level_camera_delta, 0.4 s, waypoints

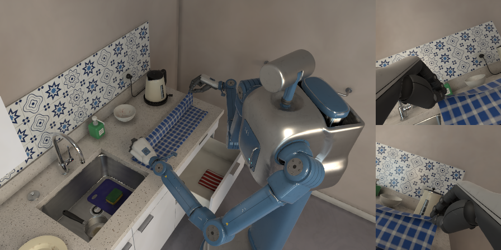R 88 1355 1808, -76 65 1, -60 -72 34, 0, tips 22 60 176, 34 70 177, 8 68 177, -15 61 80, -31 59 72. L -229 1358 1268, -42 62 66, 57 75 -34, 0, tips 21 -59 176, 34 -68 177, 9 -69 178, -14 -61 79, -31 -59 72. Camera 2432, 3 68 73, 100 -5 0

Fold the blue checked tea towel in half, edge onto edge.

R486488509501501501500t507551471i492477488m497475484r500500500l501500500 L485488508500500500500t508449471i492524488m496525484r500500500l501500500
